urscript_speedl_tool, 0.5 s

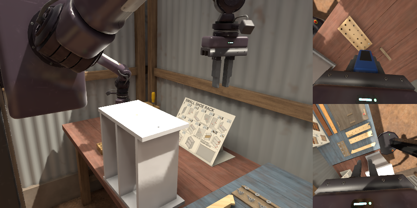R 175 139 616, 0 100 1, -95 0 -32, 20. L -201 513 1325, -1 100 1, 24 -1 97, 42. Base. Camera 711, 0 31 95, 100 -1 0

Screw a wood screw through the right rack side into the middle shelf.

speedl(in_tool([0.003, 0.000, 0.000, 0.00, 0.00, 0.00]), a=5) # right
rq_move(208) # right
speedl(in_tool([-0.002, 0.000, 0.013, 0.00, 0.00, 0.00]), a=5) # left
rq_move(182) # left
set_base([0.000, 0.000, 0.000])
